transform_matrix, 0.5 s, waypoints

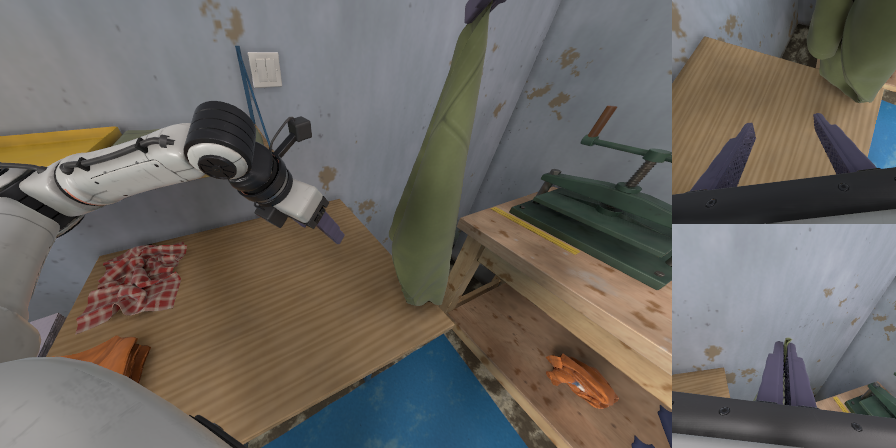R 630 48 1434, 89 32 -31, 38 -92 13, 3. L 459 225 1097, 57 -10 -82, -18 -98 0, 80. Base. Head 26 37. Camera 148 38 1383, 72 35 -61, 44 -90 0
right matrix: 0.242 0.375 0.895 0.630 0.235 -0.917 0.321 0.048 0.941 0.133 -0.310 1.434; gripper: 0.003
left matrix: 0.805 -0.177 0.567 0.459 -0.146 -0.984 -0.100 0.225 0.575 -0.002 -0.818 1.097; gripper: 0.080
base: 0.000 0.000 0.000
head: 0.452 0.651

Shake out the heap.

right matrix: 0.241 0.376 0.895 0.629 0.236 -0.917 0.321 0.048 0.941 0.134 -0.310 1.435
left matrix: 0.803 -0.178 0.568 0.459 -0.147 -0.984 -0.101 0.225 0.577 -0.003 -0.817 1.097
